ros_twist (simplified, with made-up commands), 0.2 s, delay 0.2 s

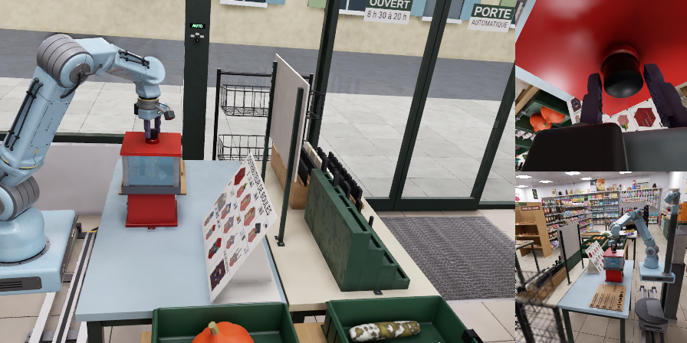R 421 216 1108, 0 0 -100, 57 82 0, 43. Base. Camera 422 -1161 1625, 23 88 -42, 97 -22 9

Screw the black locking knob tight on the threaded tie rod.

twist: {linear: {x: 0.010, y: 0.009, z: 0.002}, angular: {x: 0.01, y: -0.02, z: 0.05}}
gripper: {position: 0.003}
cmd_vel: {linear: {x: 0.000, y: 0.000}, angular: {z: 0.00}}
